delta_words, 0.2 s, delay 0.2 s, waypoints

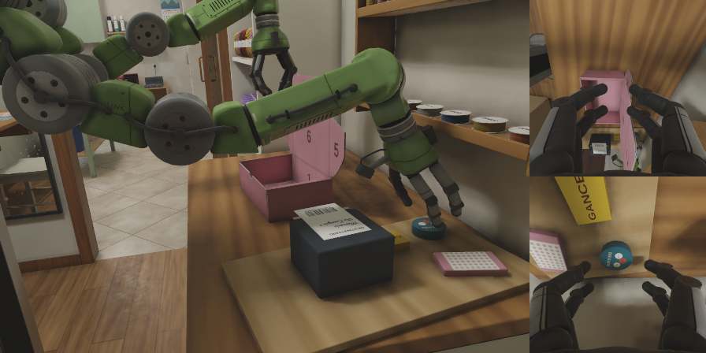R 276 286 637, 43 90 8, -18 0 98, 75, tips 18 -46 147, 18 46 146, -18 46 147, -18 -46 146. L 19 112 1023, 6 99 -13, 95 -1 33, 29, tips 18 23 147, 18 -22 147, -18 -23 147, -18 23 147. Base. Camera 1193, -2 32 95, 100 6 0

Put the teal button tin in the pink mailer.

R right 15 down 32 away 3 tipaway 0 open 1t500500500i500500500m500501500r500500500 L right 0 ccw 1 close 1i500500500m500500500r500500500 B500500500
